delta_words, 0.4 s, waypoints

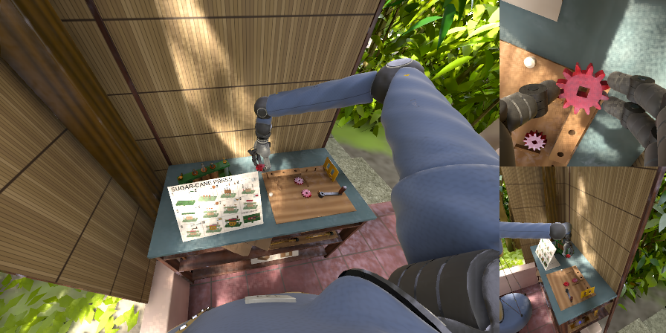R 64 695 675, 1 100 0, -49 0 87, 50, tips 0 -37 176, 15 36 178, -15 35 178. Base. Head -13 46. Camera 868, 0 72 69, 100 0 0

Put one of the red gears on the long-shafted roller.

R left 147 up 44 near 1 ccw 6 close 15t500510498i500492499m500493499 B500500500 E501500
